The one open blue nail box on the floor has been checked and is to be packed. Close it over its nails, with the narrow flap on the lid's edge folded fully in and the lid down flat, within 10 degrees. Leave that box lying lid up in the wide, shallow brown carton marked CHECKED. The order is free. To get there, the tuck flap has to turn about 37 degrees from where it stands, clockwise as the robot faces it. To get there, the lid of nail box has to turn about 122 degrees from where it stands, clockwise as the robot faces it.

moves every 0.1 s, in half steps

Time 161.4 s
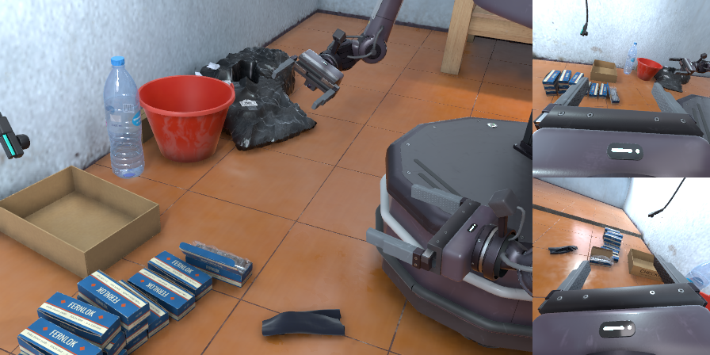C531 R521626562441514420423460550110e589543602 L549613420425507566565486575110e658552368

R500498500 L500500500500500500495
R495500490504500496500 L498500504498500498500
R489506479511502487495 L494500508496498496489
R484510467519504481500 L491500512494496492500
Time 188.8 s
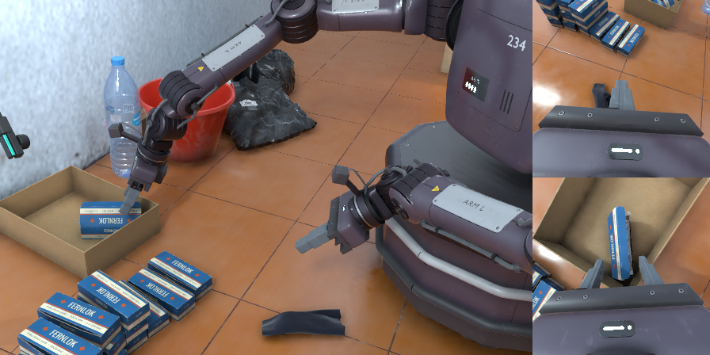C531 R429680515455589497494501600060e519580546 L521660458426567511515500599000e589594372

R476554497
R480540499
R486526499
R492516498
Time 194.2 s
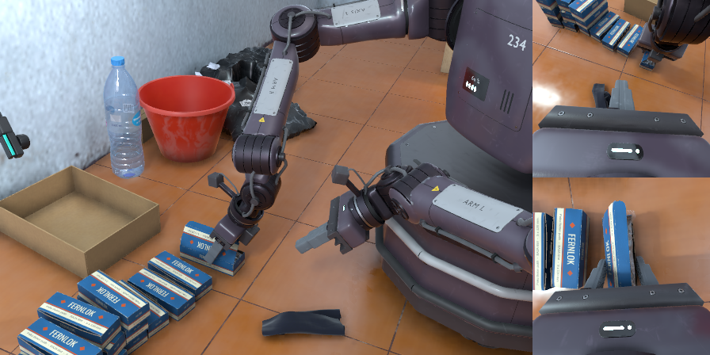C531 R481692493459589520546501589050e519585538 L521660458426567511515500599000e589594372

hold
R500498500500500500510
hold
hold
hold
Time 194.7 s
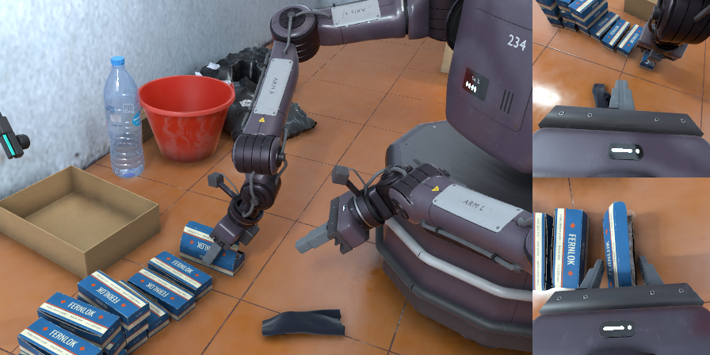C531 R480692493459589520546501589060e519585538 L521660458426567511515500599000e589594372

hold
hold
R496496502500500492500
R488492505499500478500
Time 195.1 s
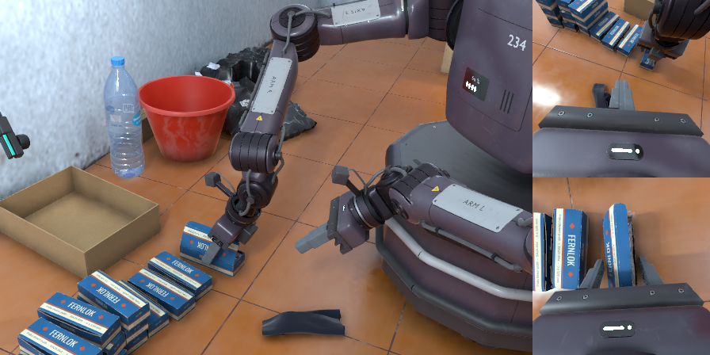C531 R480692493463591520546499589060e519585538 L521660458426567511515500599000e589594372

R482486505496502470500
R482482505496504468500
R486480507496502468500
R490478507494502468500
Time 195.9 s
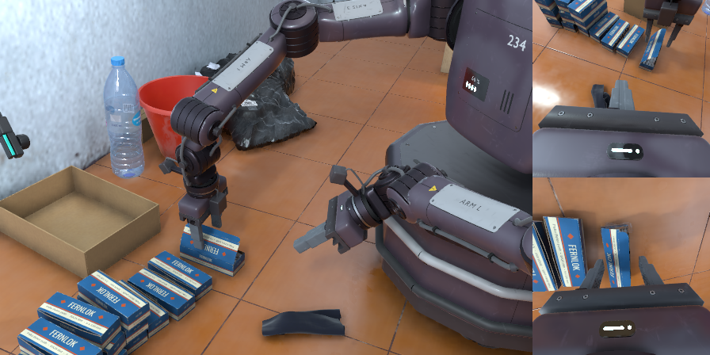C531 R477683496507599515545484588060e518581532 L519661460426567511515500599000e588595372

R513490523 L464518540
R513502525 L453522552
R511506519 L447524559
R509510516 L447526559
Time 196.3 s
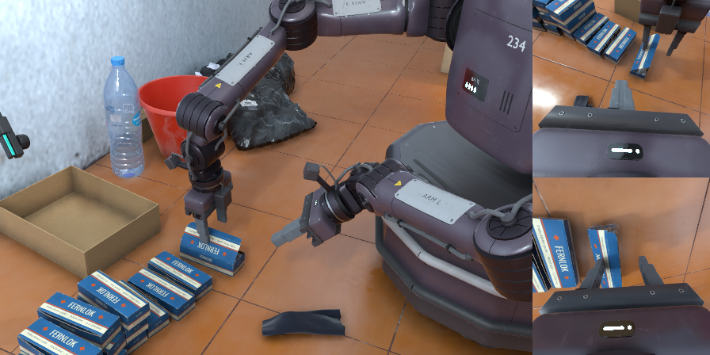C531 R479683500508599514545484588060e517579537 L510666470426567511515500599000e580601384

R502510504502500500497 L445524559
R491512484502500500497 L445526559
R484512469 L445528559
R486512469 L445532557
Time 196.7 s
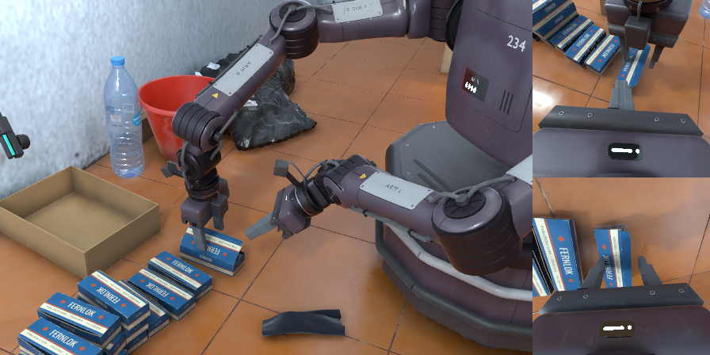C531 R477686496508599515545483588057e518581532 L496673484426567511515500599000e572605400

R489512477 L448532547
R493514488 L457530530
R498512496 L473522515
L490510507
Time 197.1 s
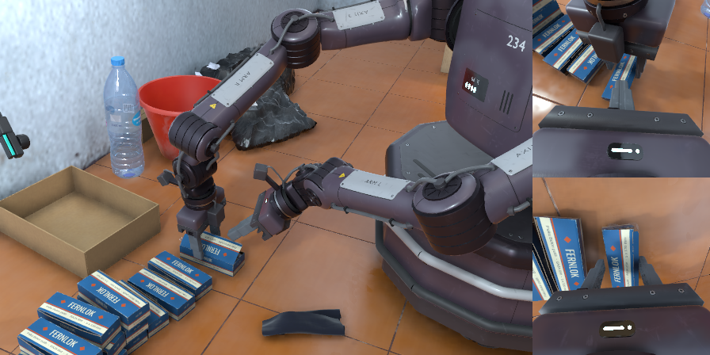C531 R476689494508599515545483587057e519584526 L488679491426567511515500599000e569607412

hold
R500498500 L500498498
R500498500500500502496
hold
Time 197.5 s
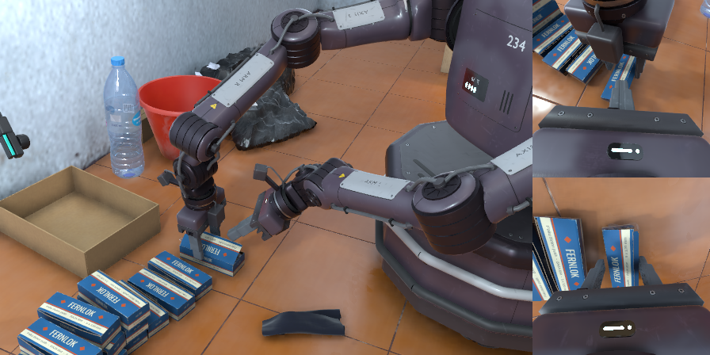C531 R476689494507599515545483587057e518584526 L488679491426567511515500599000e569607412

R500498500498500500496
R500498500498500500496
hold
R502498500502500500496
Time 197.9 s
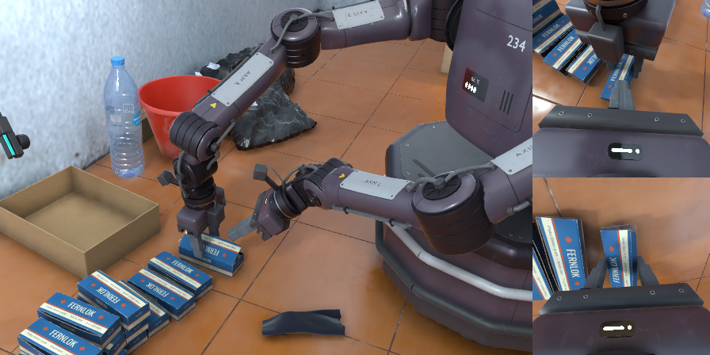C531 R476689494507599514545484588051e518584527 L488679491426567511515500599000e569607412

hold
R502498500500500500496
hold
hold
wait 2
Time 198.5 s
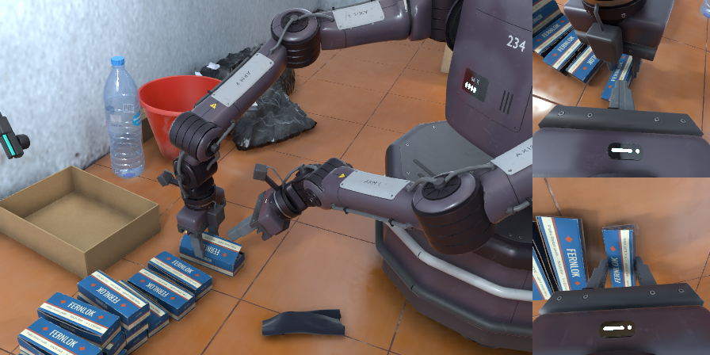C531 R476689494508599515545484588046e518584527 L488679491426567511515500599000e569607412

hold
R502498502
R502500504
hold
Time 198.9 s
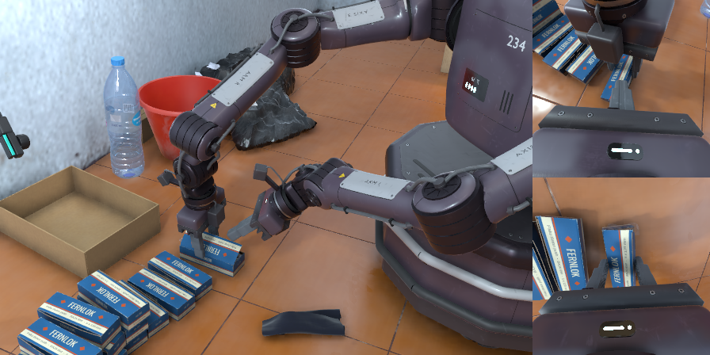C531 R476689494507599514545484588046e518584527 L488679491426567511515500599000e569607412

hold
L500512500
L500528500
L502538500
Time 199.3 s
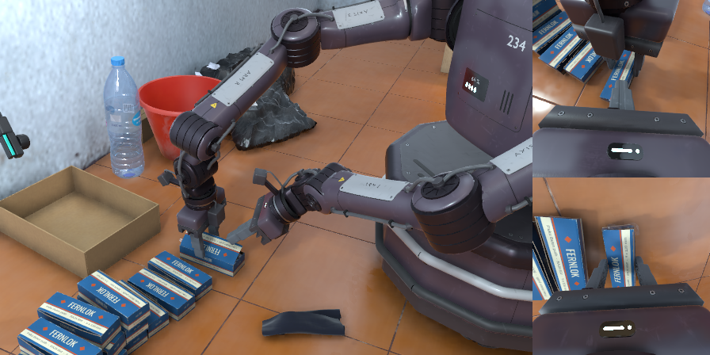C531 R476690494507599514545484588046e518584527 L488683491426566512515500599000e569607413

L502546498
L500530496
L500514496
L502506500
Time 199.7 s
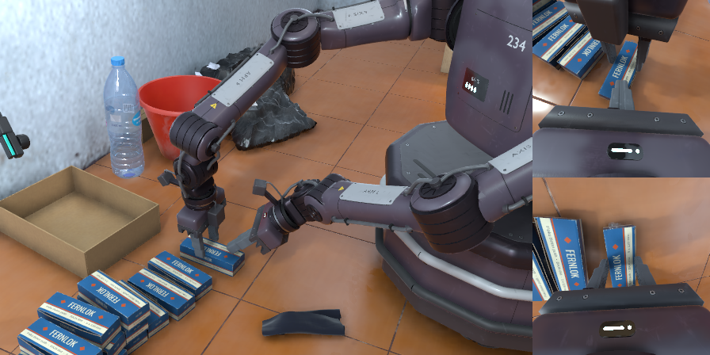C531 R476690494507599514545484588044e518584527 L488688491426566512515500599000e569609416

hold
hold
hold
L500498500500500500500
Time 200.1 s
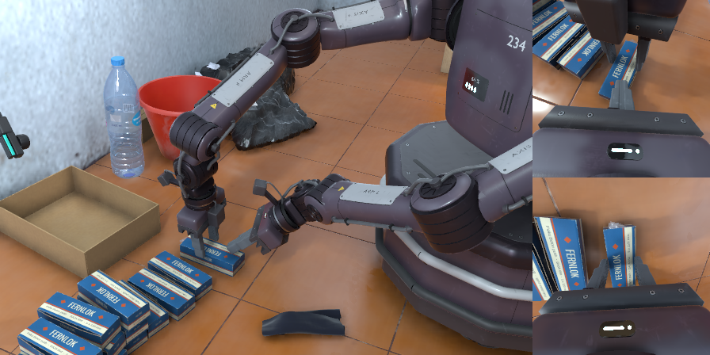C531 R476690494507599515545484588044e518584527 L488688491426566512515500599000e569609416

R500498500
hold
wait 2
R502498500500500500518
hold
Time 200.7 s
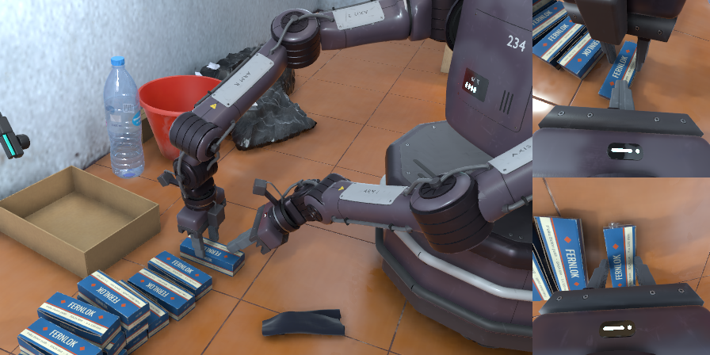C531 R476690494508599515545484588044e518584527 L488687491426566511515500599000e569609416

hold
hold
hold
hold
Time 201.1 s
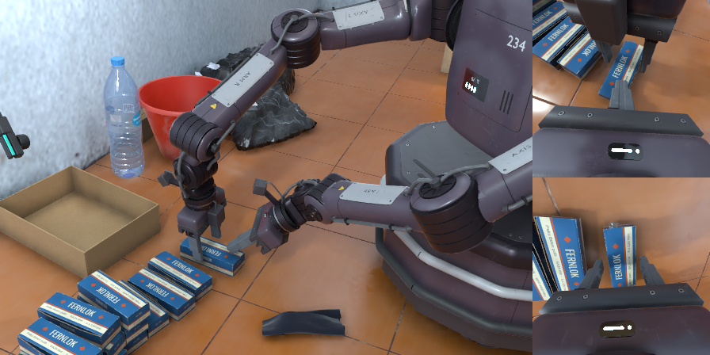C531 R476690494508599515545484588062e518584527 L488687491426566511515500599000e569609416

L500494500
L500470500
L504446496500500498500
L531442478
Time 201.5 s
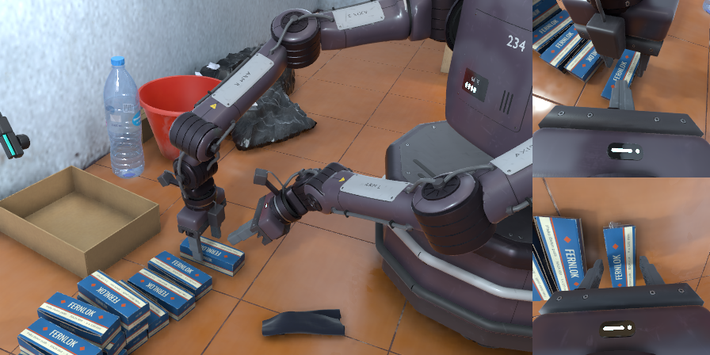C531 R476690494508599515545484588062e518584527 L489680490427567512515500599000e569607413

L556446459
L565450443
L567450436
L567450432
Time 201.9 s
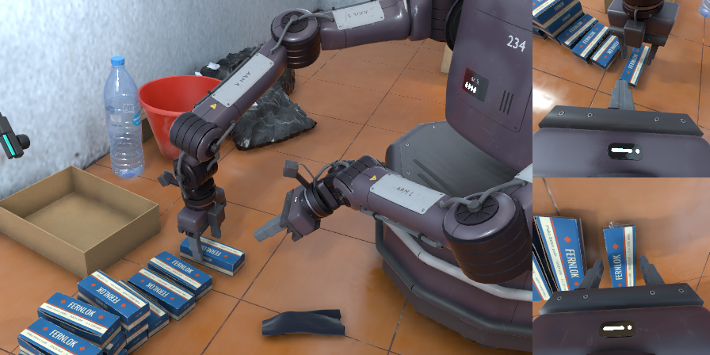C531 R476690494508599515545484588062e518584527 L504669477427567512516500599000e574604394

L567452432
L559458437
L545466450
L527480471
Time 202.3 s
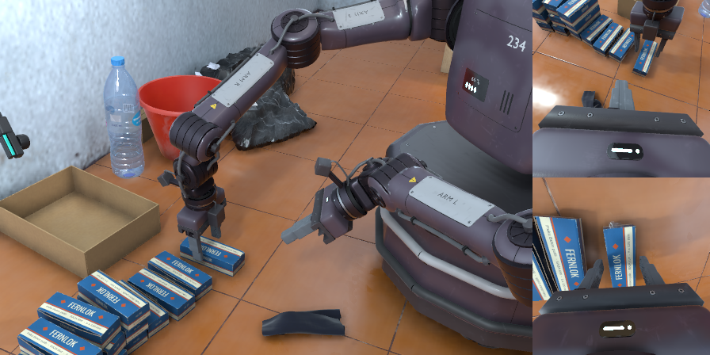C531 R476690494508599515545484588062e518584527 L515660465427567512515500599000e583599379

hold
hold
hold
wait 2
R504502500503500514500
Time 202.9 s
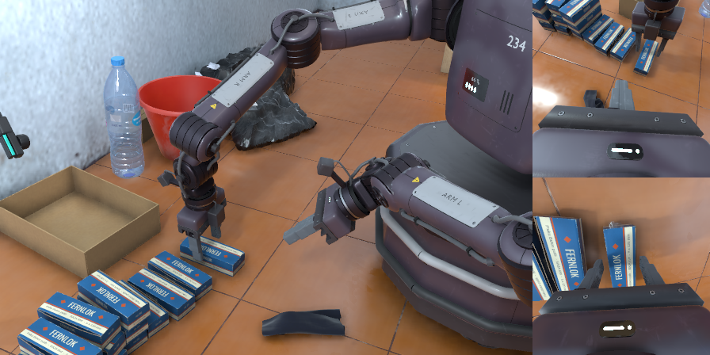C531 R476690494508599515545483588062e518584527 L516660465427567511515500599000e584598378

R508504498503498528497
R510504495504496534500
R508504496504498534500
R510504495504498532500
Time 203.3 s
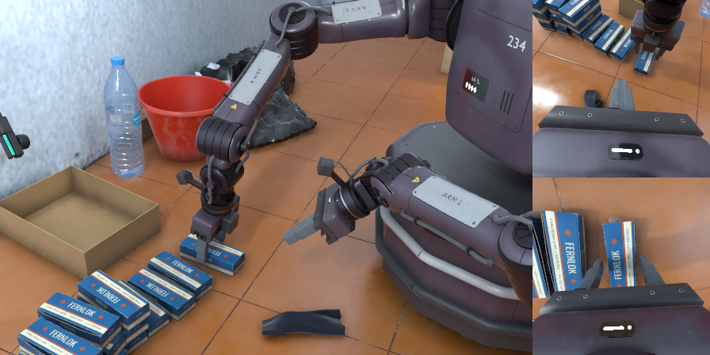C531 R478691493484597518547492588062e518583535 L516660465427567511515500599000e584598378

R510504495504498532500
R510504495504498532500
R510504495504498530500
R506500498503498518500
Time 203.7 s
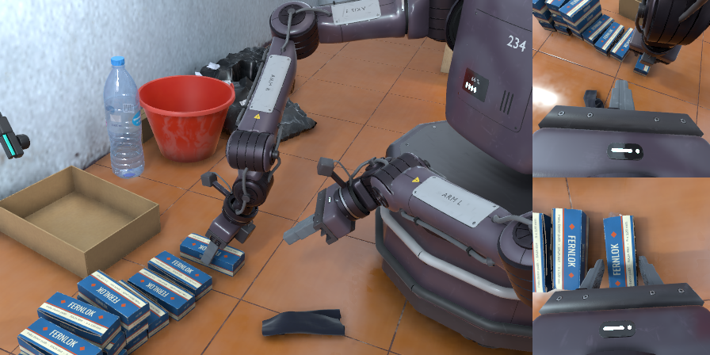C531 R480692492462590520546500589059e518584537 L516660464427567511515500599000e584598378

hold
R500498500
hold
R500498500500500500496
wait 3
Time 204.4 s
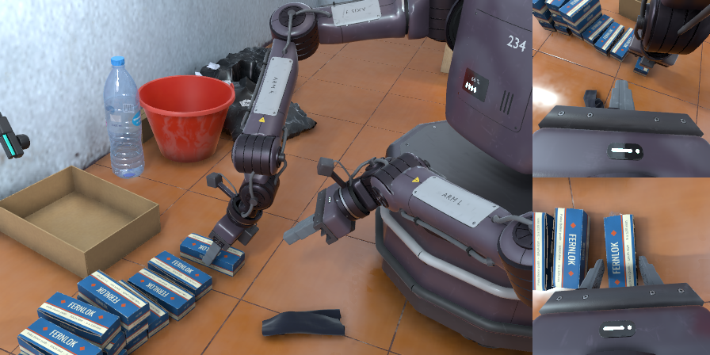C531 R480692492459589520546501589059e518584536 L516660465427567511515500599000e584599378

hold
R500498500500500502496
hold
R500500500500500500496
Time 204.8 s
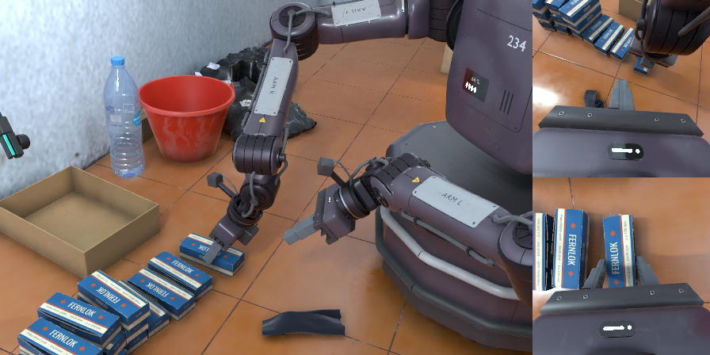C531 R480692492459589520546501589051e518584536 L516660465427567511515500599000e584599378

hold
R502500500500500500496
hold
R502500500500500500496
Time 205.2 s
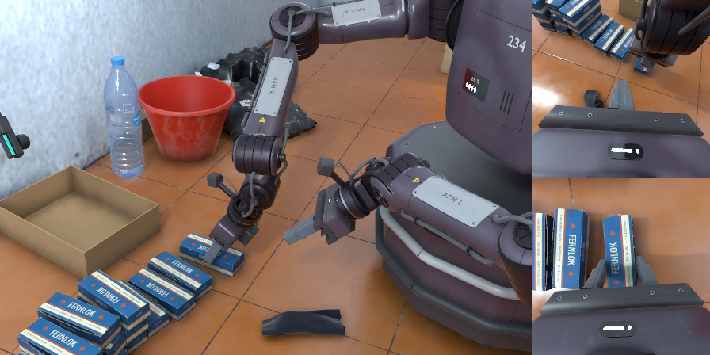C531 R480692492459589520546501589050e518584536 L516660465427567511515500599000e584598378

hold
hold
R502478500
R502452500
R496424498
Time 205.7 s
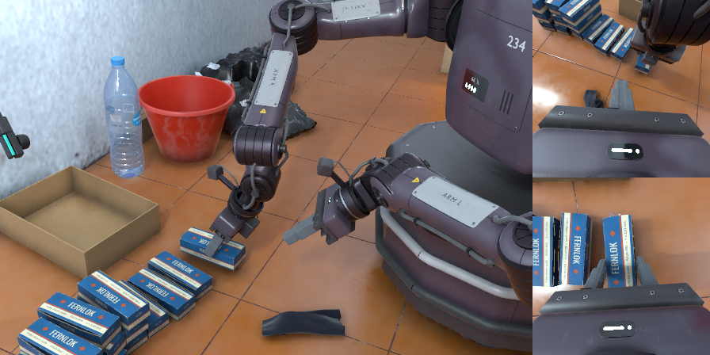C531 R481686492459589520546501589050e518582538 L516660465427567511515500599000e584599378

R498412500e495452518
R500408500e497452516
R500414502e499458516
R500446502e499476510
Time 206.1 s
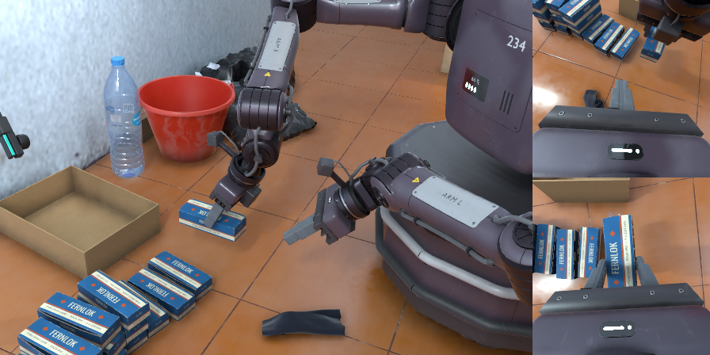C531 R481669493459589520546501589050e517572542 L516660465427567511515500599000e584598378

Re500492500
hold
hold
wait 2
R500496498
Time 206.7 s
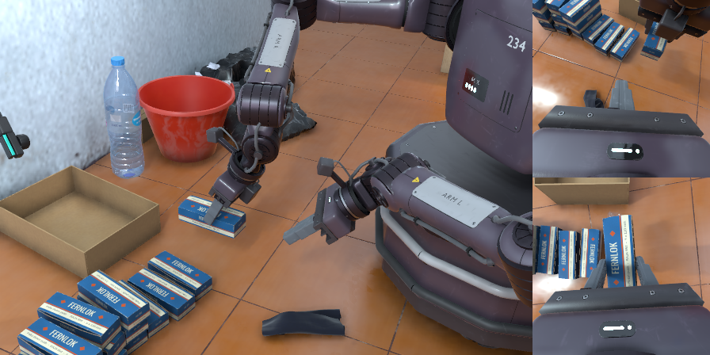C531 R481667493459589520546501589050e517571543 L516660465427567511515500599000e584599378

hold
R500496498
hold
R500496500
hold
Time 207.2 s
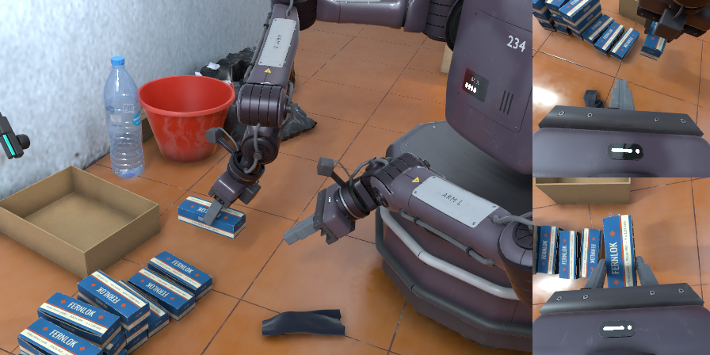C531 R480667492459589520546501589050e517571542 L516660465427567511515500599000e584599378

R490496505500496502500
R471496512500490502500
R449494521500486500500
R433494525500480500500
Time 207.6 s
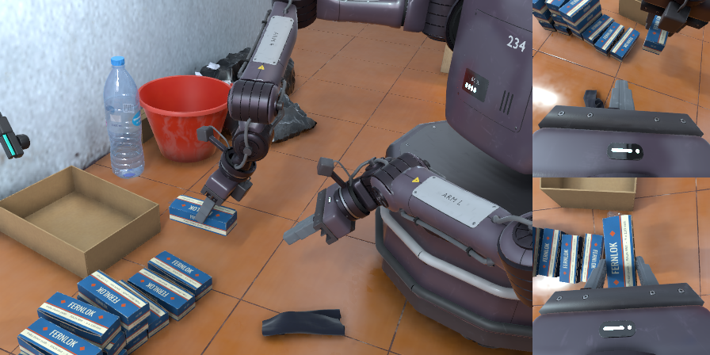C531 R476668494458589518541501591050e518570546 L516660465427567511515500599000e584599378

R423496528500476502500
R416496532500474502500
R412494535500472502500
R410494535500472502500e503492510
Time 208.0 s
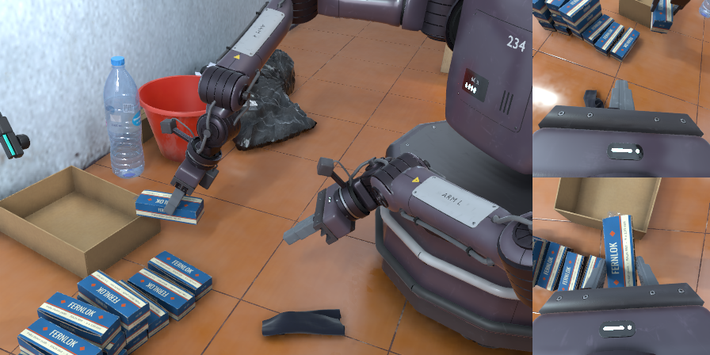C531 R456668502455589509521501598050e519569552 L516660465427567511515500599000e584599378

R410494535500472502500
R410492533500472502500
R412496535500474502500
R412498533500478502500
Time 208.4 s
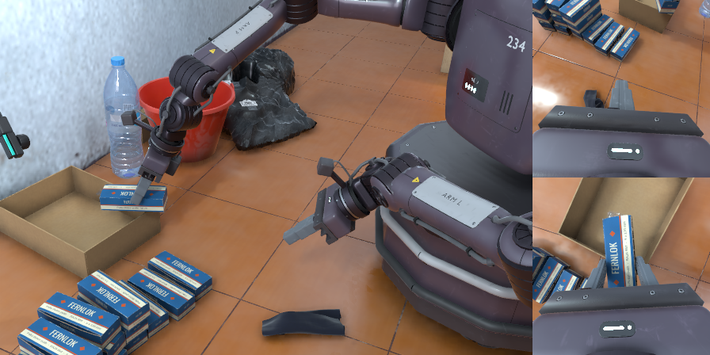C531 R435668510455589499500501600050e519570551 L516660465427567511515500599000e584599378

R425516528500486502500
R451550519
R474572509
R492570500
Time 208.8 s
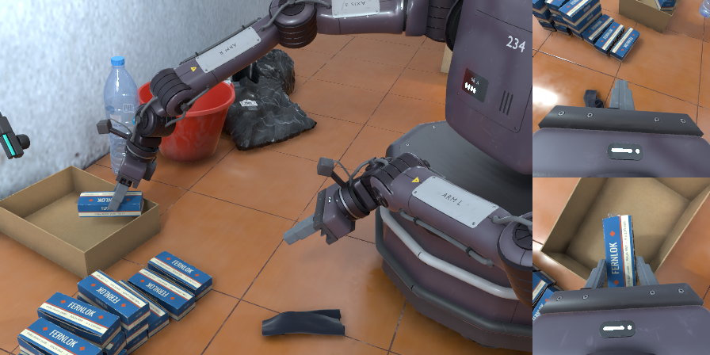C531 R424676514455589496494501600050e518581540 L516660465427567511515500599000e584599378

R500556498500500502500
R504544498
R502530498
R502520498
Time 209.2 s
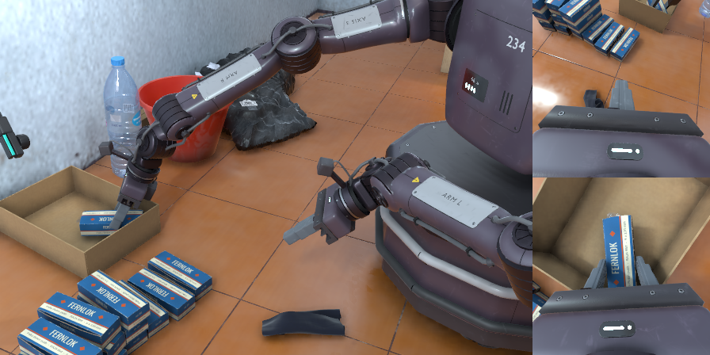C531 R423689514454589496494501600050e520591533 L516660465427567511515500599000e584599378

R502512500
R502508500
hold
R504500500
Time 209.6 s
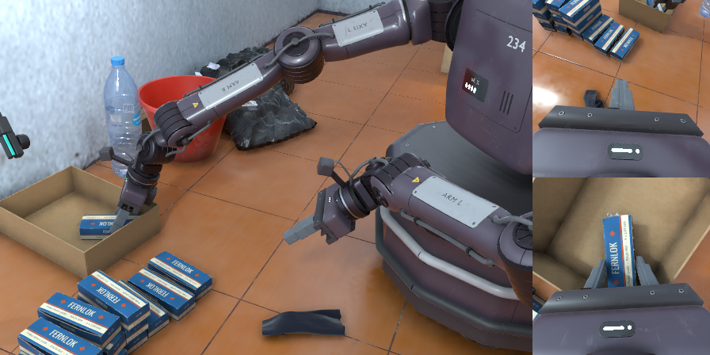C531 R423691514454589496494501600050e521594530 L516660465427567511515500599000e584599378

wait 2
R504500500500500500509
hold
R502502500500500500510
R502502500500500500508
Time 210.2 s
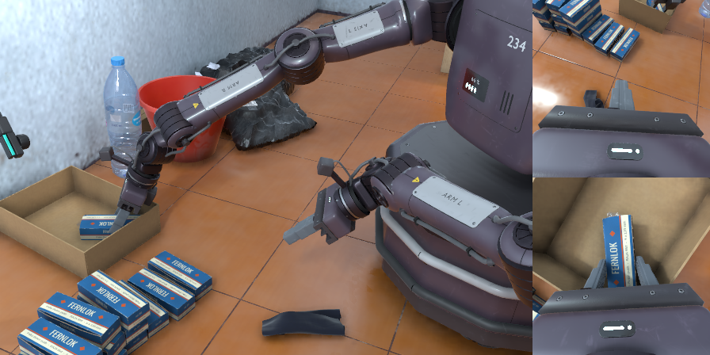C531 R423691514454589496494501600050e521594529 L516660465427567511515500599000e584599378

hold
hold
R504492500
R506488502
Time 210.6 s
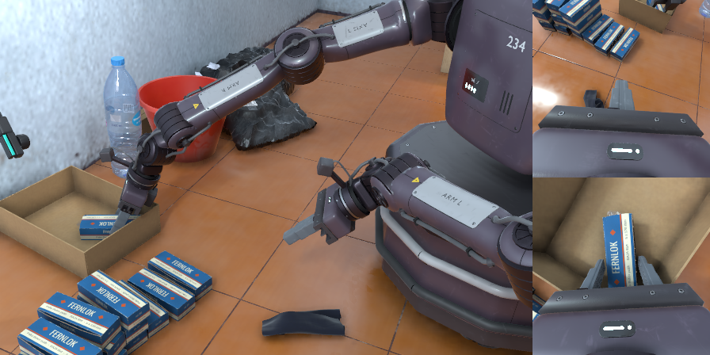C531 R423692514454589496494501600058e521594530 L516660465427567511515500599000e584599378

R510480503
R516468501
R520460501
R522456503
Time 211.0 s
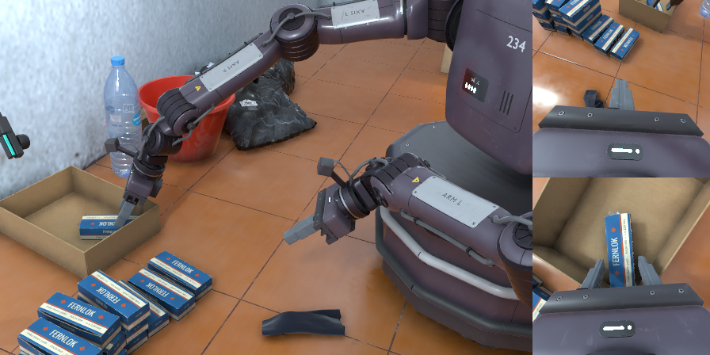C531 R427685514454589496494501600058e519586540 L516660465427567511515500599000e584599378

R518466501
R508482500
hold
hold
hold
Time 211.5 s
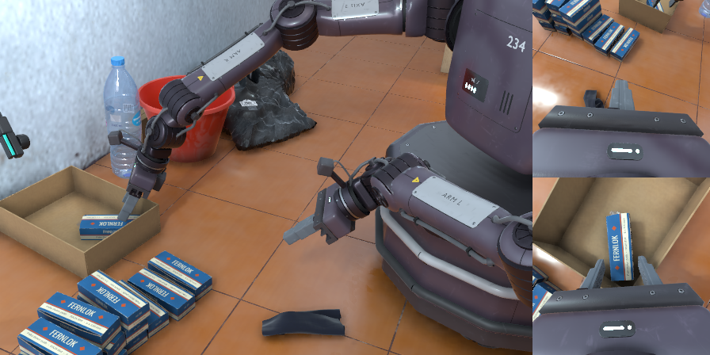C531 R428682514454589496494501600058e519581545 L516660465427567511515500599000e584599378

R500498500500500500494
hold
hold
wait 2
R502496500502500500494
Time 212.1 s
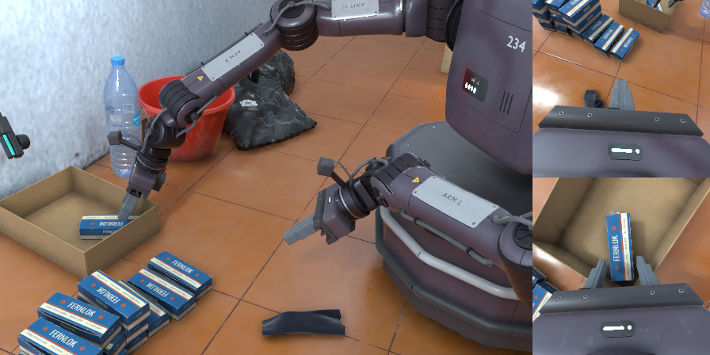C531 R428682514454589496494501600052e519581545 L516660465427567511515500599000e584599378

hold
R500496500500500500494
hold
R500498500500500500494
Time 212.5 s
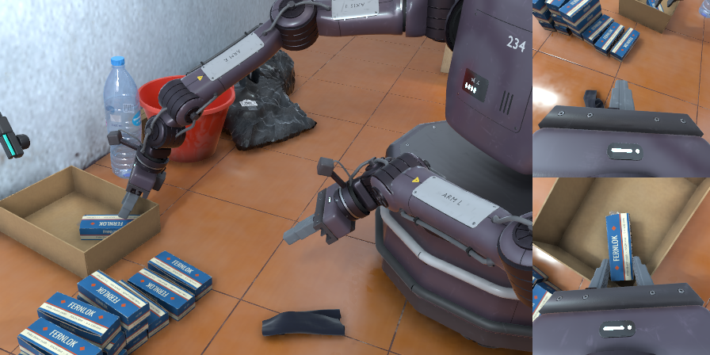C531 R428682514454589497494501600039e519581545 L516660465427567511515500599000e584599378

hold
R502498500500500500494
hold
R500496500500500500494
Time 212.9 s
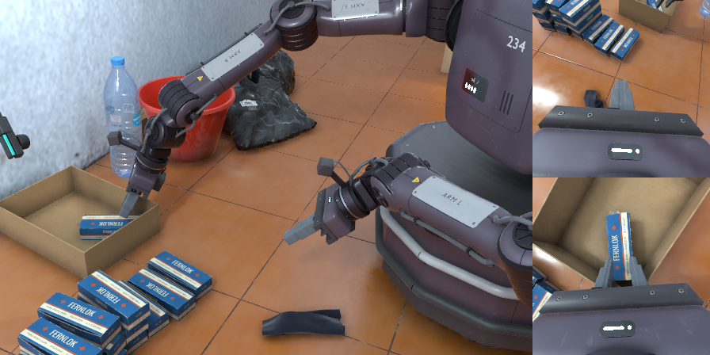C531 R428682514454589496494501600027e519581544 L516660465427567511515500599000e584599378

R500496500
R502496500500500500494
hold
R500498500
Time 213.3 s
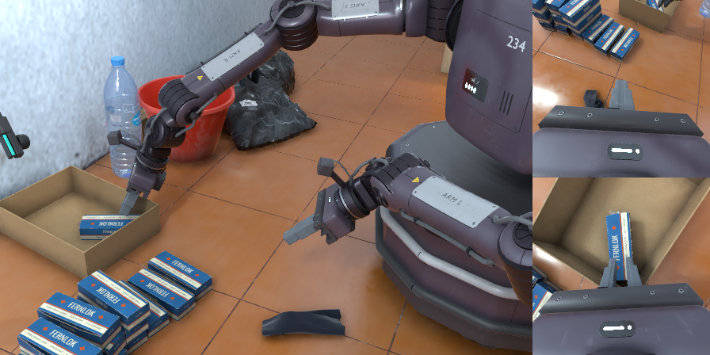C531 R428682514455589496494501600015e519581545 L516660465427567511515500599000e584599378

R496500500
R478508503
R460516506
R472518505
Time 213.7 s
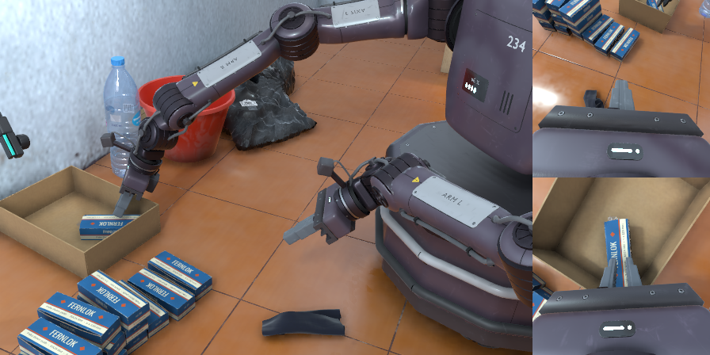C531 R423684515455589496494501600015e519587537 L516660465427567511515500599000e584599378

R492516500500500502500
R500514500
R502512500
hold
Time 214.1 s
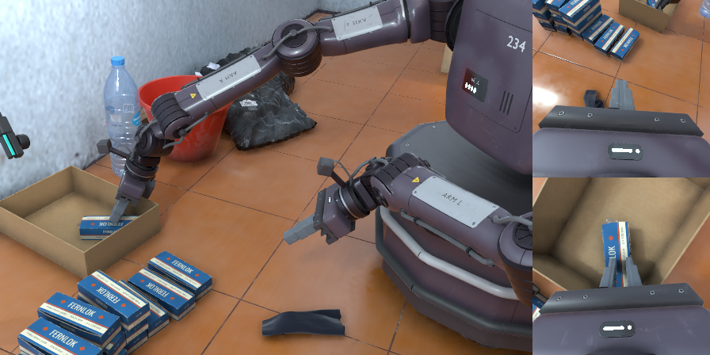C531 R422688515454589496494501600016e520591532 L516660465427567511515500599000e584599378

hold
R504496502
R504470502 L500498500
R502446502
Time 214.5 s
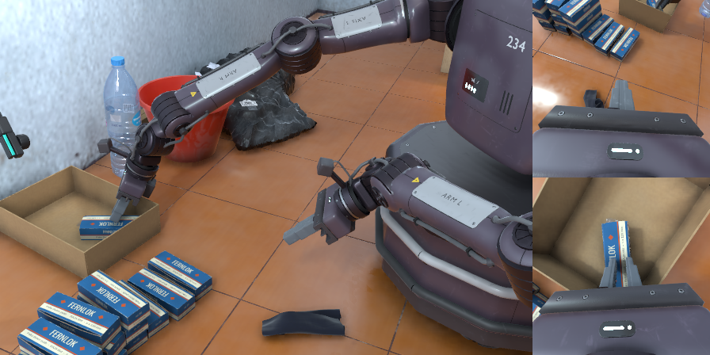C531 R422686515454589496494501600015e519589535 L515660465427567511515500599000e584599378

R500454500
hold
hold
hold
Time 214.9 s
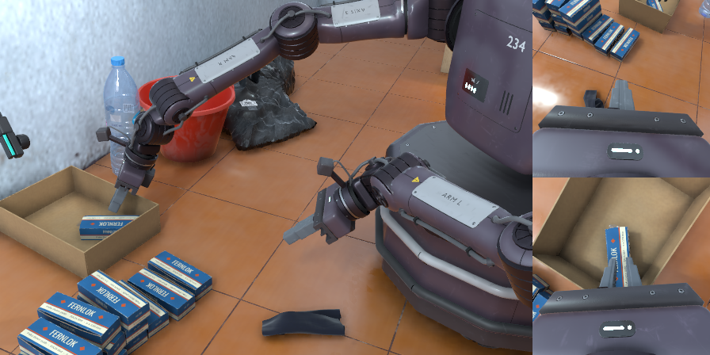C531 R422680515454589496494501600015e518584538 L515660465427567511515500599000e584599378

hold
hold
R502496502
hold
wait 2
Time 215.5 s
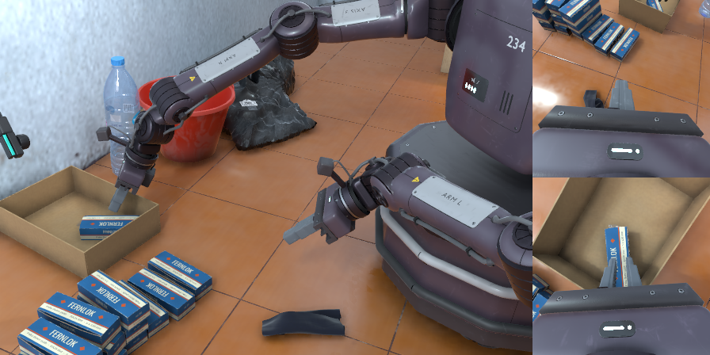C531 R422680515454589496494501600015e518584539 L516660465427567511515500599000e584599378

R522458503500500500537
R542420504500500500540
R546402504500500500540
R544414502500500500540
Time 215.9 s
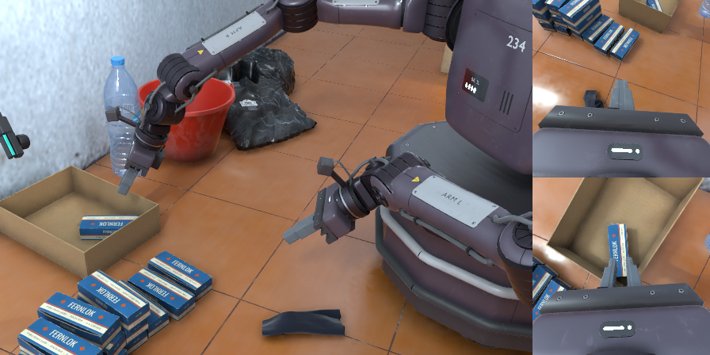C531 R429667516454589496494501600018e519572553 L515660465427567511515500599000e584599378

R528444501500500500540
R510482501500500500534
R502500500
hold
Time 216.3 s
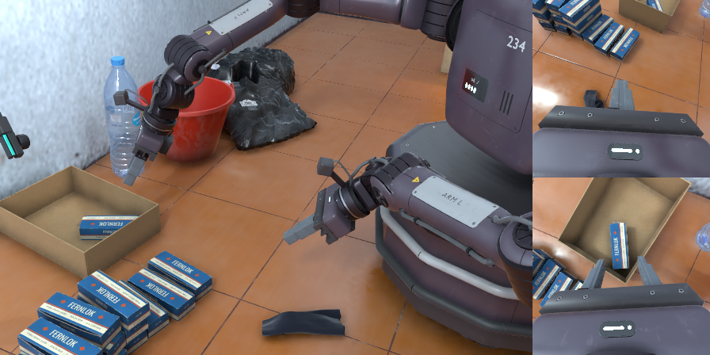C531 R433660516454589496494501600055e521568558 L515660465427567511515500599000e584599378

hold
hold
hold
hold
